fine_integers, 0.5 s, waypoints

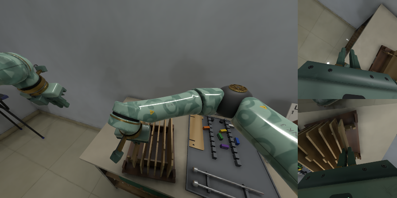R 391 49 938, 21 -4 -98, 16 99 -1, 5. L 507 378 1034, 34 0 -94, 5 -100 2, 14. Base. Head 0 39. Camera 170 0 1341, 78 0 -63, 0 -100 0
39140,4946,93753,2354,29148,-339,518,50740,37774,103360,30875,851,5397,1425,0,0,0,19,6809

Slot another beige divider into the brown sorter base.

39095,4873,92471,2343,29123,-331,25,50713,37762,103384,30876,851,5403,1425,-1,-7,4,19,6809
